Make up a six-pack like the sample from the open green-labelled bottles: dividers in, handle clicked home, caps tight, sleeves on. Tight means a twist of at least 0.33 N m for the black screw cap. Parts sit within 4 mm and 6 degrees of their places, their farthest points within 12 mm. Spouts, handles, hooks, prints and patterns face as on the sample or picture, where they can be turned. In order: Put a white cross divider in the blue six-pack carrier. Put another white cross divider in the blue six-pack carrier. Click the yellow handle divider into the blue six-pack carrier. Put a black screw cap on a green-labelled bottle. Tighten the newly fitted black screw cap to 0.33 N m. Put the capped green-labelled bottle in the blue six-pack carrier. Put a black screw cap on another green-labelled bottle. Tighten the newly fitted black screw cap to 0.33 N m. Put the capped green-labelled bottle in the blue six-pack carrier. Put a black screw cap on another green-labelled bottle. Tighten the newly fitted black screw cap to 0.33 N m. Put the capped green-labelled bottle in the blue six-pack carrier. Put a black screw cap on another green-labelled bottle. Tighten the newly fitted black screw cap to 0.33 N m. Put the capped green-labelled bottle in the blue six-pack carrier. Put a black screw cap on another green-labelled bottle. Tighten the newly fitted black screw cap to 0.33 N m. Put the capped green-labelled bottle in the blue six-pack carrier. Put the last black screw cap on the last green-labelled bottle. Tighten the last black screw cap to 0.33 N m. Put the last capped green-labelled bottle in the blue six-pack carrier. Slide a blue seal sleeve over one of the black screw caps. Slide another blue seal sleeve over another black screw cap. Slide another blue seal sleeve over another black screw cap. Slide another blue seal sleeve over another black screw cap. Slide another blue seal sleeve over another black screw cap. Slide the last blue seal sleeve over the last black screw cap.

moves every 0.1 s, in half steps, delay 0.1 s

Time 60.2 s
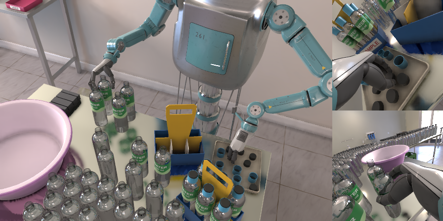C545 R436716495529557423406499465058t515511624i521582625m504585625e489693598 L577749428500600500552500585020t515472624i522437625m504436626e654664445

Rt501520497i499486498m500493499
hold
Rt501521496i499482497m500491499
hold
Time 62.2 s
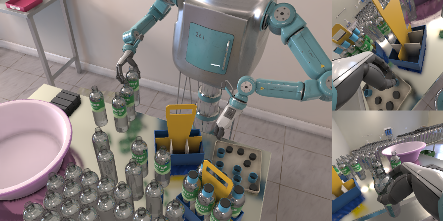C545 R471711505549558435420499440051t514514624i521580625m504581625e499680617 L557719441501599515556487582020t515472624i521437625m504436626e640661435

R581504459500488500500 L429440545504502500500t501484495i499509497m500508497e410514474
R570502443500492500500 L429440548506502502500t501481495i499511497e405508478
R560500432499494497500 L428440546507502500500t501479494i499512496m500509497
R551500423499496497500 L427442544t502478493i499513495m501509496
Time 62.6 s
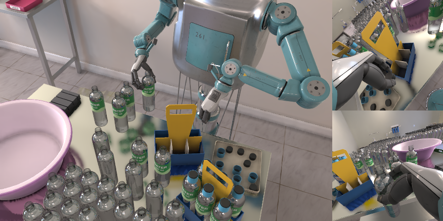C545 R488712496554558438425499434051t514514624i520580625m504581625e508690607 L542706451500598519557484580020t515472624i521437625m503436625e620663430

R545502422500496500500e523550422 L424444544504502500500
R542500420e499540428 L419450541506502502500t501481494i500511496
R541500421e488534433 L412456534507502500500t501479493i500512496
R534498432t504522497i500484498e483526442 L406468528507502500500
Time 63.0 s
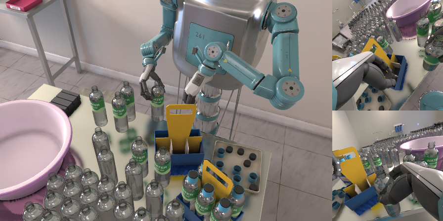C545 R497712479555558440427500432051t514514624i520580625m504581625e510700591 L525695460501597523558481579020t516472624i522437625m504436625e597661430

R528500444500498500500e480518454 L405474522506502502500
R518504464e479510470 L417482518506502502500e428466513
R512508481e485504486 L434490515e445462508
R505512492e492502497 L461504506
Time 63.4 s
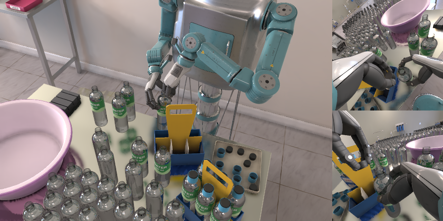C545 R503713468556558440427500432051t514513624i521579625m504580625e506702584 L507690465502596527559477577020t516471624i522437625m504436625e580655433

R501512498 L485514502
L498514499
hold
hold
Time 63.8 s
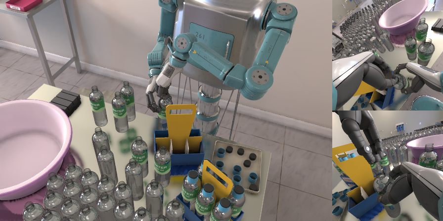C545 R503715468556558440427499432051t515513625i521579625m504580625e506702584 L503692465501596527559477577020t516471624i522437625m504436625e579656434

hold
hold
hold
R500500500
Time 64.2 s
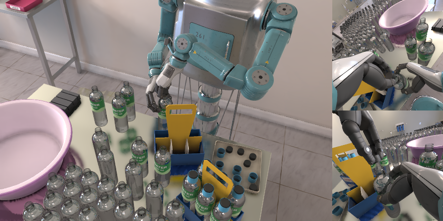C545 R503715468556558440427499432051t515513625i521579625m504580625e506702584 L503692465501596527559478577020t516471624i522437625m504436625e580656434

hold
hold
L501502503
L500506504
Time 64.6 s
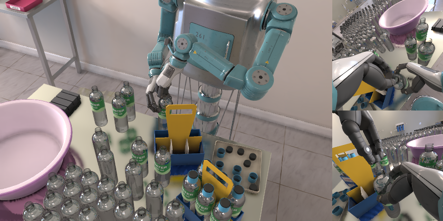C545 R503715468556558440427500432051t516513625i521579625m504580625e506702584 L503692465501596527559478577020t516471624i522437625m504436625e580656434

L497510505
L498512503
L499510502
L500508504
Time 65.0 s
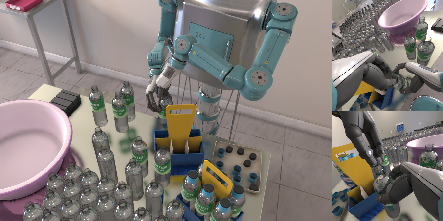C545 R503715468556558440427500432051t516513625i521579625m504580625e506702584 L503694466501596527560477577020t516471624i522437625m504436625e579657435

Rt501523496 L499504509
L501502513494500501500
L501504513480500502500
L500506512467500500500
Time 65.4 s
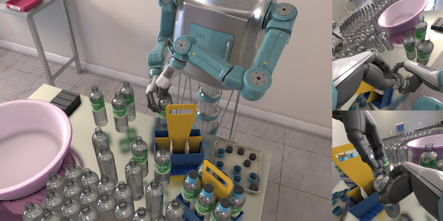C545 R503715468556558440427500432051t515513625i521579625m504580625e506702584 L503695467500597524560480578020t515471624i522437625m504436625e577657436

L499506509462500500500
L500506507468500501500
L501508503
L500508500496500500500
